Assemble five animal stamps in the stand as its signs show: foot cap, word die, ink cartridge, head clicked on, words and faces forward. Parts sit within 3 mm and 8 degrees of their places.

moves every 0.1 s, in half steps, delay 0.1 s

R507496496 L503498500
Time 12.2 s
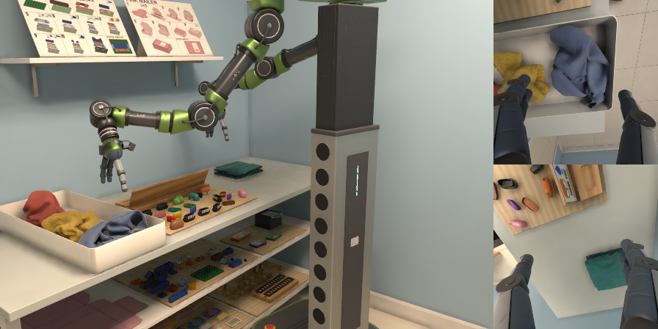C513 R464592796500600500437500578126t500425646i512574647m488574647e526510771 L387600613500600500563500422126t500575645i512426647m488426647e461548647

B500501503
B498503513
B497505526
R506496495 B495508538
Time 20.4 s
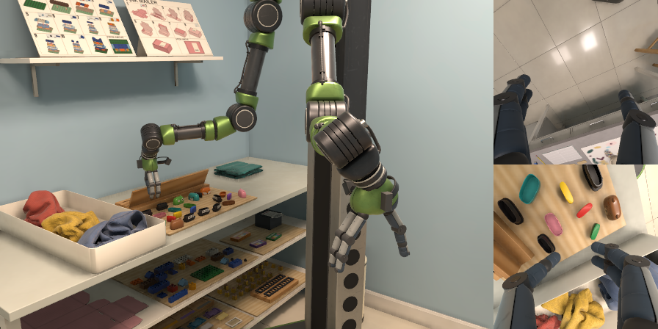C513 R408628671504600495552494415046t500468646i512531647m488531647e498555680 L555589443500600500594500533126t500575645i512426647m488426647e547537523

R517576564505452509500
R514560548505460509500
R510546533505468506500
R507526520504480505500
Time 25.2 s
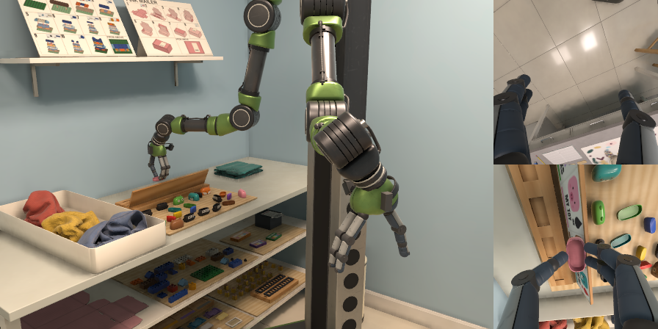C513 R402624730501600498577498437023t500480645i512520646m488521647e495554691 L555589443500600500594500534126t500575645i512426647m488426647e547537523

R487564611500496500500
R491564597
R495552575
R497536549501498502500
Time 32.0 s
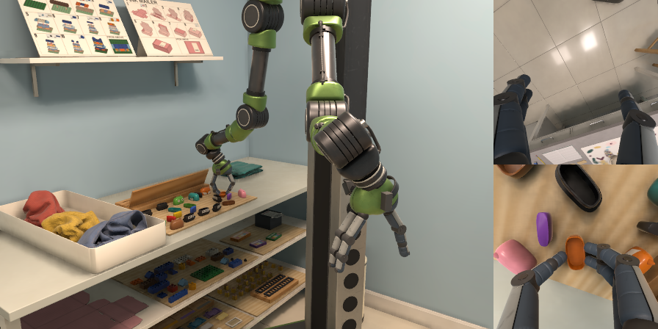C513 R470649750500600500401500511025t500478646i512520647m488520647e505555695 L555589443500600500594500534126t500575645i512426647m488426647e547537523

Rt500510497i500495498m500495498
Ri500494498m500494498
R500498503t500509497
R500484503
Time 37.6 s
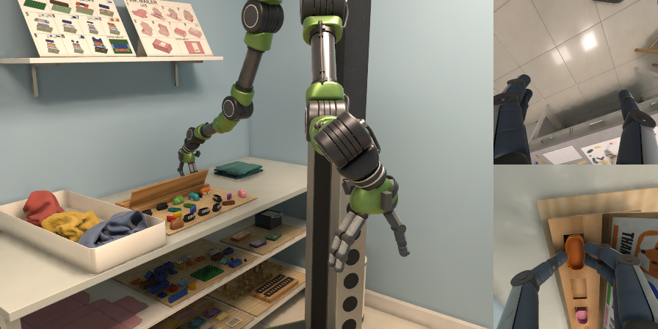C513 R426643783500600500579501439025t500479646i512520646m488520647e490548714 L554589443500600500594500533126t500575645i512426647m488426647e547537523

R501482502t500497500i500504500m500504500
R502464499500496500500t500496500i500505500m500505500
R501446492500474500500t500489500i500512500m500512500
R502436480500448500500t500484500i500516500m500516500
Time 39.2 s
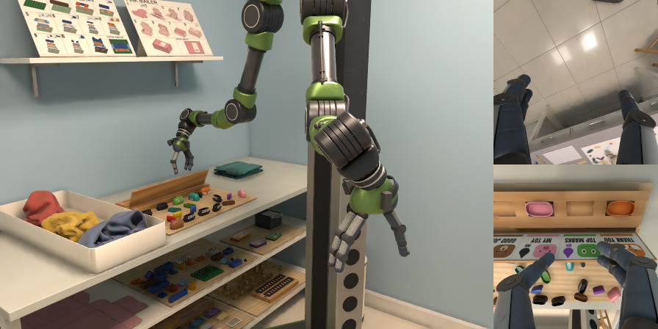C513 R424622750499600501539500592064t500459646i512539647m488540647e492551707 L554589443500600500594500533126t500575645i512426647m488426647e547537523

R509494411512382508500
R510498410524390519500
R512502409529390525500
R510504410532384525500
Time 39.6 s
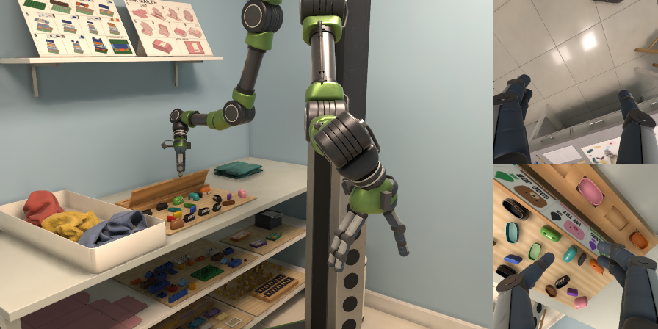C513 R425621736492599507475491596064t500459646i512539647m488540647e496554698 L554589444500600500594500533126t500575645i512426647m488426647e547537523

R506508411531376518500
R500512413529368509500
R491520418523364496500
R481528425518362484500
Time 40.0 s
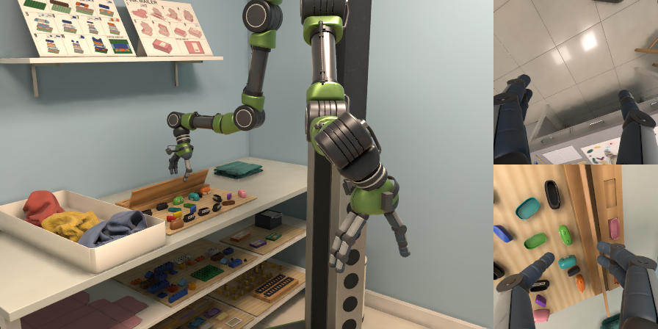C513 R425623722475596513422472556064t500459646i512539647m488540647e503556689 L555590443500600500594500534126t500575645i512426647m488426647e547537523

R469534432511366473500
R458540438506370461500
R450546448505378456500
R445550457503384458500
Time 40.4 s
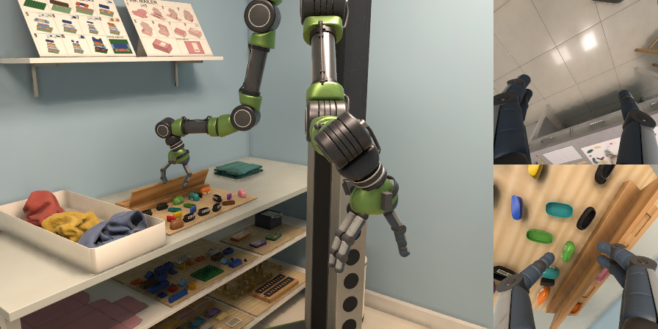C513 R419628711484599503402485486064t500459646i512539647m488540647e491553689 L554589443500600500594500533126t500575645i512426647m488426647e546537523

R446550470504394471500
R449546477501406483500
R461536485500436494500
R472526492
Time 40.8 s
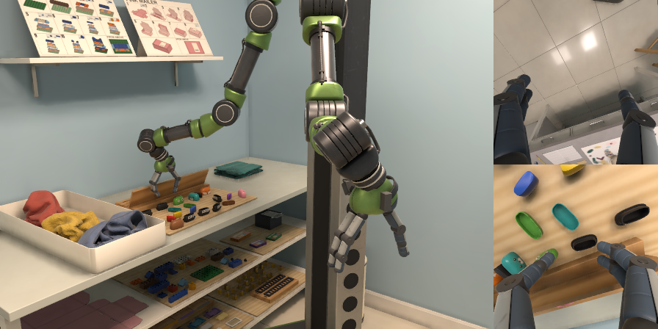C513 R411637705500600500424500435064t500459646i512539647m488540647e477548687 L554589443500600500594500533126t500575645i512426647m488426647e547537523

R485514497500486500500
hold
hold
hold
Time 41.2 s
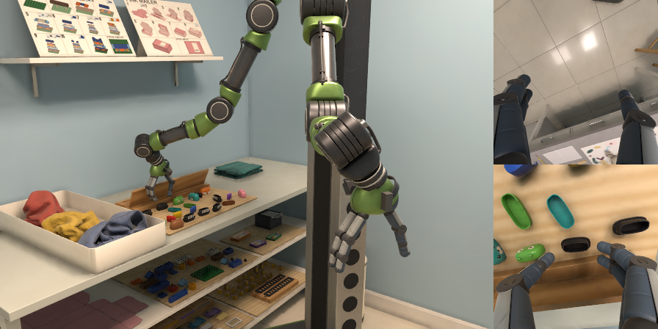C513 R408639704500600500431500427064t500459646i512539647m488540647e474547687 L555589443500600500594500534126t500575645i512426647m488426647e547537523

R501500502
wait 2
R504520502t500505500i500495500m500495500
R504538502
R503546503t500505500i500495500m500495500
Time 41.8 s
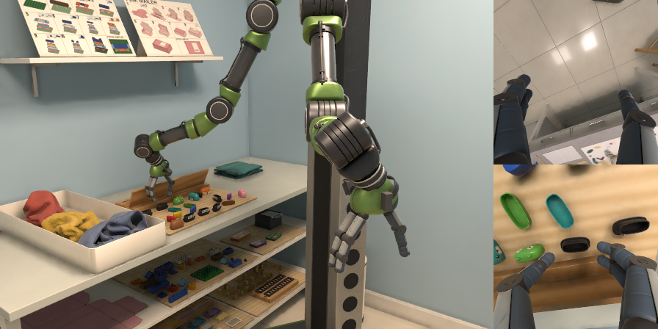C513 R408641704500600500431500427060t500461646i512538647m488538647e473546687 L555589443500600500594500534126t500575645i512426647m488426647e547537523

R500540503498500501500t500505500i500495500m500495500
R501526502t500505500i500495500m500495500
Rt500505500i500495500m500495500
Rt500505500i500495500m500495500
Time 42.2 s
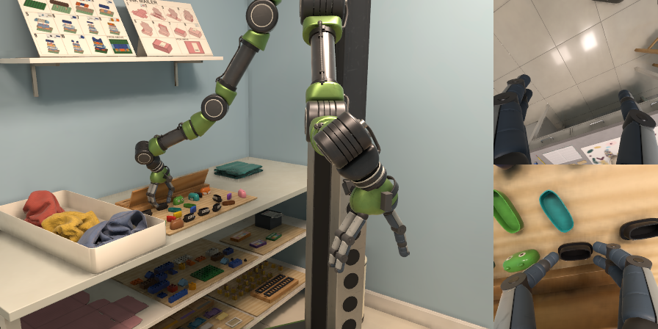C513 R408647704500600500431500427048t500467646i512532647m488532647e469544687 L554589443500600500594500533126t500575645i512426647m488426647e547537523

Rt500505500i500495500m500495500
Rt500502500i500495500m500495500
Rt500503499i500498499m500498499
Rt500507498i500496499m500496499
Rt500512497i500493498m500493498
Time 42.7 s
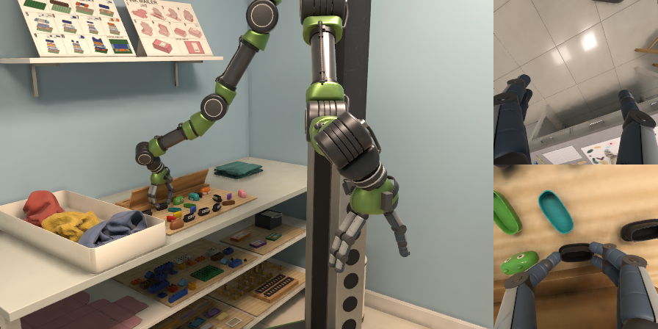C513 R408647704500600500431500427042t500470646i512528647m488529647e469544687 L555589443500600500594500534126t500575645i512426647m488426647e547537523

Rt500512497i500492498m500491498
Ri500491498
R503492500m500490498
R503480497
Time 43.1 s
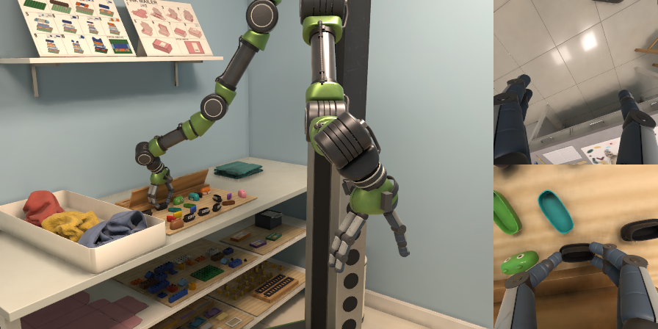C513 R408647704500600500431500427040t500472645i512528646m488529647e469544687 L554589443500600500594500533126t500575645i512426647m488426647e547537523

R507472481500496500500
R513472457500490500500
R518480432500482500500
R524490411500476500500
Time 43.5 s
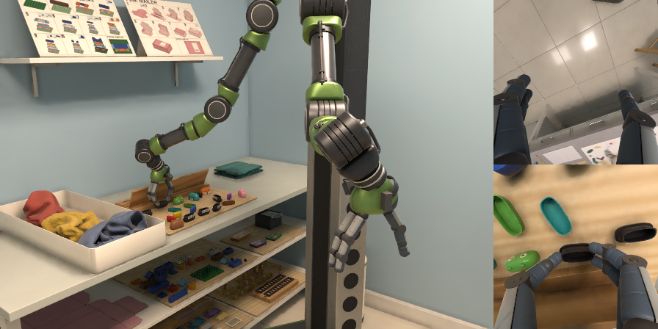C513 R409643700500600500433500425039t500472645i512528646m488529647e475548685 L554589443500600500594500534126t500575645i512426647m488426647e547537523

R523506410500474500500
R520522425500476500500
R513530450500482500500
R508524475
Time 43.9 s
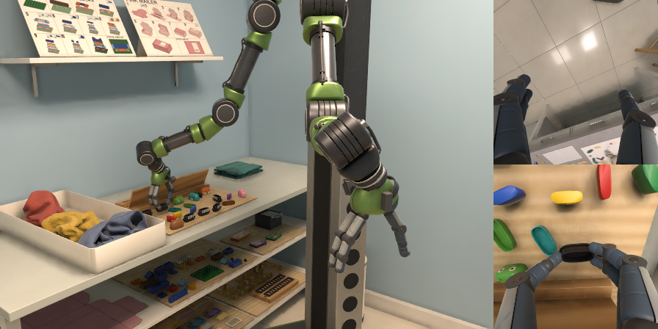C513 R412644687500600501444500417039t500472645i512528646m488529647e479549680 L555590443500600500594500533126t500575645i512426647m488426647e547537523

R502514490
R502506499
hold
hold
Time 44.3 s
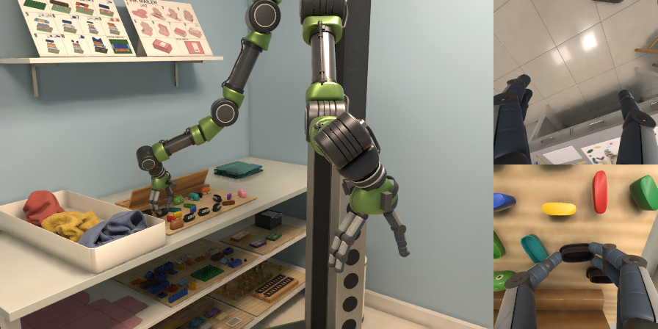C513 R412647684500600500447500415039t500472645i512528646m488529647e478549679 L554589443500600500594500533126t500575645i512426647m488426647e547537523

hold
Rt500505499i500496499m500495499
Rt500499500i500499500m500499500
Rt500498500i500502500m500502500
Rt500498500i500503500m500503500
Rt500497500i500504500m500504500
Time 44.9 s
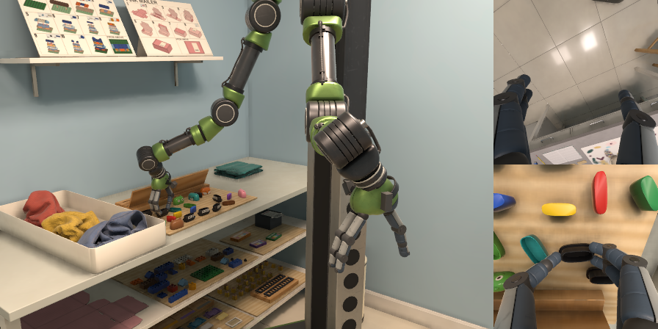C513 R412647684500600500447500415043t500469645i512529646m488530647e478549679 L554589443500600500594500534126t500575645i512426647m488426647e547537523

Rt500493500i500508500m500507500
hold
Rm500504500
Ri500502500m500501500
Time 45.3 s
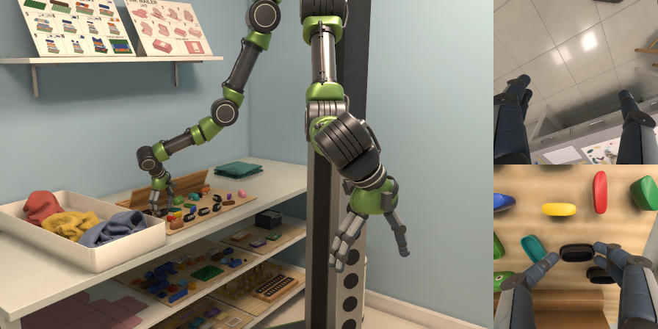C513 R412647684500600500447500415056t500463645i512536646m488536647e478549679 L555589443500600500594500533126t500575645i512426647m488426647e547537523

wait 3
R500494503500496500500
R500486503500492500500
R501480502500474500500
R501480502500450500500
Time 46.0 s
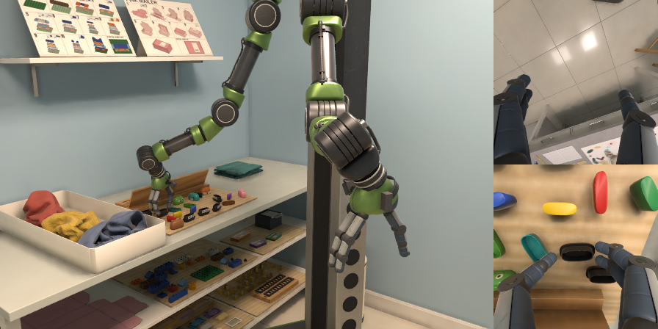C513 R412646684500600500449500414057t500462645i512537646m488537647e480550679 L554589443500600500594500534126t500575645i512426647m488426647e547537523

R501484502500422500500
R503486503500402500500
R503486503500392500500
R503486503501386502500
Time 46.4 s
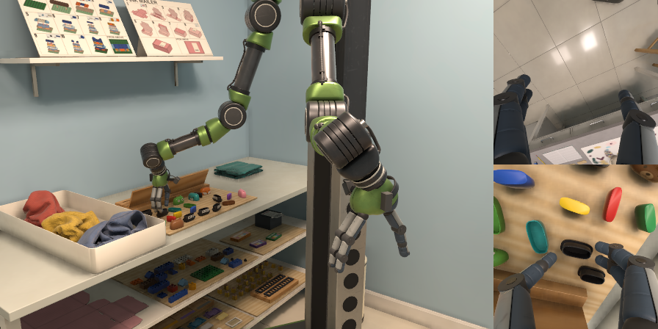C513 R412643684500600500488500401057t500462645i512537646m488537647e490553680 L555589443500600500594500534126t500575645i512426647m488426647e547537523

R503486503501384502500
R503486503501384502500
R501486504500390500500
R501488504501398502500
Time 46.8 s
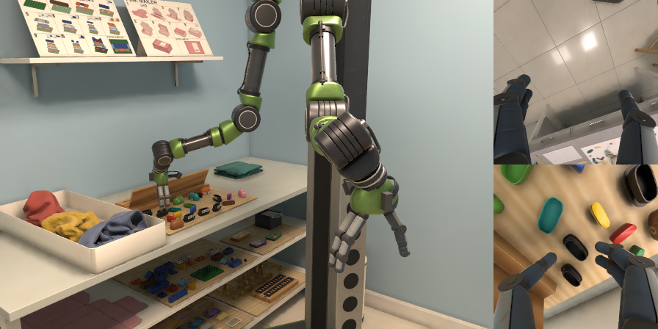C513 R412641684500600500550500413057t500462645i512537646m488537647e503556682 L555589443500600500594500534126t500575645i512426647m488426647e547537523

R501488504501416502500
R500490503501440502500
R500492503501464502500
R500496503
